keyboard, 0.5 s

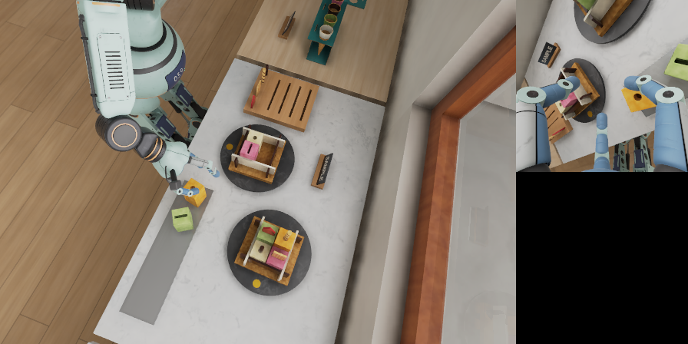R -94 764 324, 62 79 -5, -78 62 8, 69, tips 0 -42 147, 37 21 147, -37 21 147. Base. Camera 1734, 6 91 41, 100 -7 0

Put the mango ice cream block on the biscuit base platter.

> a22 f7 s18 e26
